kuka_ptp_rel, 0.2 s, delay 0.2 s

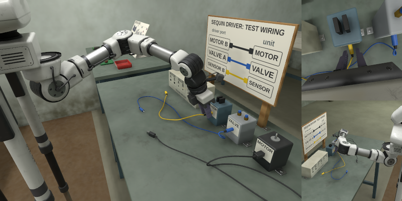R joints -24 104 95 102 97 77 105, 769 -235 58, 36 -3 -93, -8 -100 0, 25. Torso joints 587. Base. Camera 312 -751 484, 35 81 -48, 90 -42 -6

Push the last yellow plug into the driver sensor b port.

PTP_REL {A1 -1.23, A2 1.53, A3 -1.92, A4 1.66, A5 -1.72, A6 1.21, A7 -0.80}
